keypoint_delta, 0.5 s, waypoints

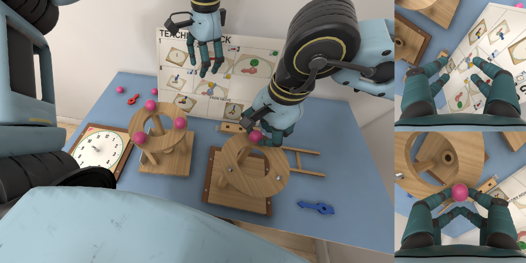R 157 316 195, 7 100 5, -57 0 82, 21, tips 19 -19 130, 19 18 131, -19 5 126, -19 -5 126. L 18 267 386, 1 100 0, -42 0 91, 42, tips 19 29 131, 19 -29 131, -19 -29 131, -19 29 131. Head 21 58. Camera 517, 0 85 53, 100 0 0

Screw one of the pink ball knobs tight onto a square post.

R499499490457501491540501462t500526488i500462478m500478486r500522486 L500500500500500500500500500t500500500i500500500m500500500r500500500
